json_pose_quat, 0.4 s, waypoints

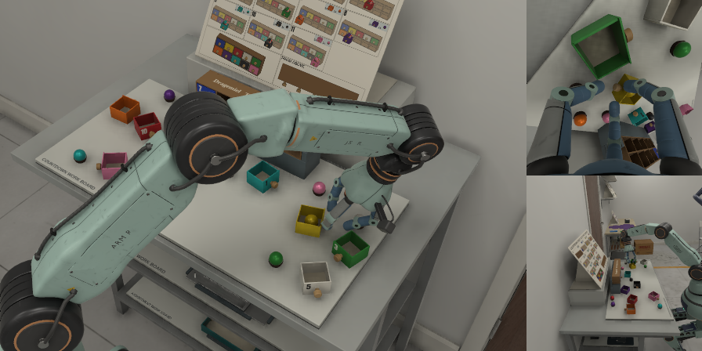R 469 -221 852, -17 36 -92, -38 84 40, 33, tips 0 -25 147, 21 12 147, -21 12 147. Base. Camera -250 -589 1732, 57 43 -70, 63 -78 3
{"arm": {"position": [0.469, -0.221, 0.852], "rotation": [0.044, 0.207, -0.957, -0.198], "gripper": 0.033, "thumb": [0.000, -0.025, 0.147], "index": [0.021, 0.012, 0.147], "middle": [-0.021, 0.012, 0.147]}, "base": [0.000, 0.000, 0.000]}

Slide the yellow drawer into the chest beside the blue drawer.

{"arm": {"position": [0.469, -0.218, 0.845], "rotation": [0.044, 0.206, -0.957, -0.198], "gripper": 0.026, "thumb": [0.000, -0.020, 0.147], "index": [0.016, 0.009, 0.147], "middle": [-0.016, 0.009, 0.147]}}
